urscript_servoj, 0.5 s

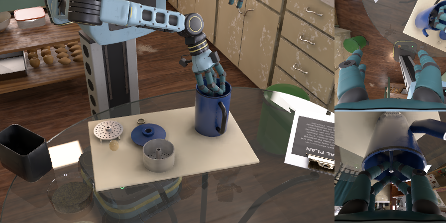R joints 113 10 -113 96 -97 57 159, 515 61 924, 44 18 -88, -37 93 0, 4, tips 19 -8 131, 19 12 131, -19 7 130, -19 -6 130. L joints 152 59 -121 103 -56 107 -49, 393 292 1133, 0 0 -100, 0 -100 0, 112, tips 19 66 131, 19 -66 131, -19 -66 131, -19 66 131. Torso joints 627. Camera 1269 -639 1614, -66 45 -60, 57 82 0
servoj([1.9682, 0.1718, -1.9689, 1.6750, -1.6872, 0.9928, 2.7771]) # right
rq_move(246) # right
set_thumb([0.019, -0.008, 0.131]) # right
set_index([0.019, 0.012, 0.131]) # right
set_middle([-0.019, 0.007, 0.130]) # right
set_ring([-0.019, -0.006, 0.130]) # right
servoj([2.6584, 1.0352, -2.1160, 1.8038, -0.9780, 1.8696, -0.8590]) # left
rq_move(0) # left
set_thumb([0.019, 0.066, 0.131]) # left
set_index([0.019, -0.066, 0.131]) # left
set_middle([-0.019, -0.066, 0.131]) # left
set_ring([-0.019, 0.066, 0.131]) # left
set_torso([0.627])

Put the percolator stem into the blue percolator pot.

servoj([1.9671, 0.1711, -1.9693, 1.6734, -1.6873, 0.9925, 2.7761]) # right
rq_move(221) # right
set_thumb([0.019, -0.014, 0.131]) # right
set_index([0.019, 0.017, 0.132]) # right
set_middle([-0.019, 0.013, 0.131]) # right
set_ring([-0.019, -0.013, 0.131]) # right
